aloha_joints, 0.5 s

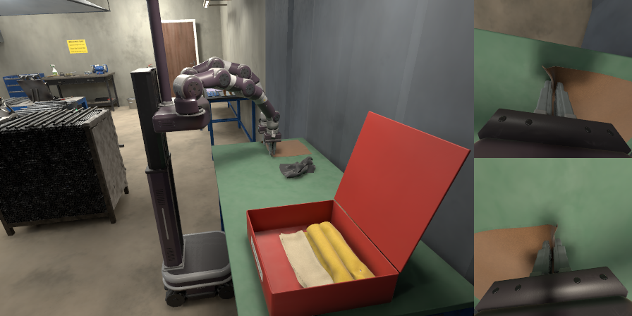R joints -30 83 17 40 1 41 -60, 504 66 13, -1 1 -100, -100 2 1, 10. L joints 6 70 24 62 0 25 -96, 508 234 13, -1 0 -100, 100 -1 -1, 10. Torso joints 887. Base. Camera 111 -1379 631, 11 91 -40, 99 -14 -4
[0.099, 1.226, 0.411, 1.074, -0.005, 0.435, -1.680, 0.11, -0.518, 1.445, 0.294, 0.691, 0.014, 0.714, -1.046, 0.11, 0.887, 0.000, 0.000, 0.000]

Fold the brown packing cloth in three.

[0.100, 1.244, 0.403, 1.060, 0.003, 0.454, -1.688, 0.01, -0.517, 1.473, 0.278, 0.671, 0.015, 0.737, -1.047, 0.02, 0.887, 0.000, 0.000, 0.000]
